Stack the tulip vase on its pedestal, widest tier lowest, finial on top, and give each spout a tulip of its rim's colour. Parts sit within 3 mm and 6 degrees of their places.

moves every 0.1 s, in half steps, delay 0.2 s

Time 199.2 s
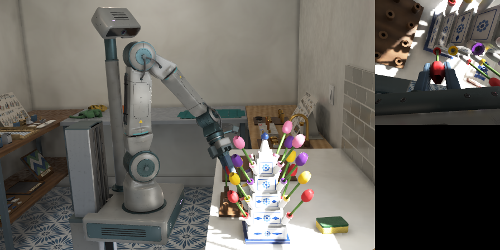C512 R538622593535584459530449419024e460511592

hold
hold
R496492505
R491474512
R488460522
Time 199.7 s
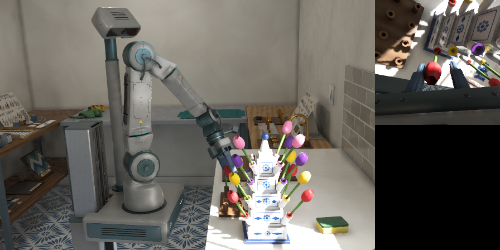C512 R538622593535584459531449420044e460511592

R485452526
R491454536505500504500
R501460556512500509500
R514470573517500516500
R527482587521500520500
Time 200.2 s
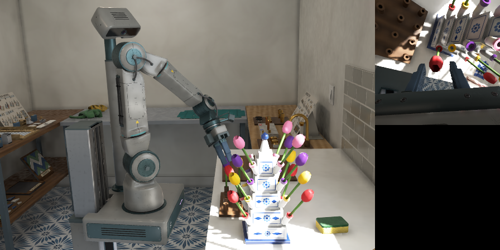C512 R535611601533586462531452418044e452511589

R536492593524500520500
R539500594525500522500
R541506594525500522500
R543512593527500521500
R539520586526500519500
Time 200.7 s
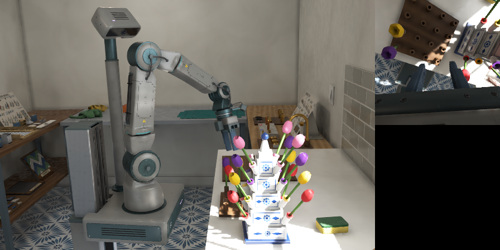C512 R543608625516597481538476411044e464511595

R532528574519500516500
R524532554515500512500
R513532529510500508500
R504524510
R499510503503500501500
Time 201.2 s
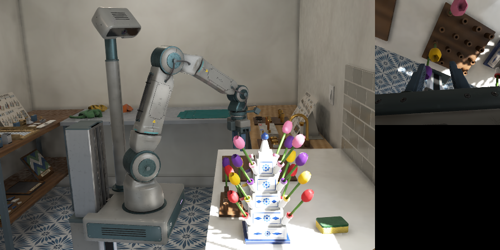C512 R552614645500600498540498408044e483516604

R498502501
hold
hold
R499518498
R499536498
R499556498e518510517
